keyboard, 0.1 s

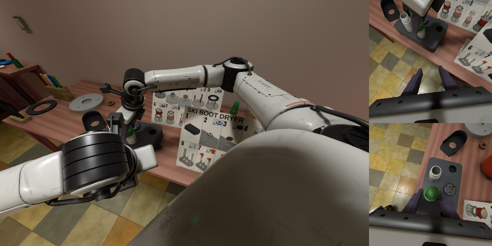R -247 406 359, -41 91 9, 22 0 98, 54. L -147 376 176, -16 91 39, 93 0 37, 54. Base. Head -42 45. Camera 548, 0 71 71, 100 0 0

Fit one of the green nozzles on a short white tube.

R> d1 r3 z6
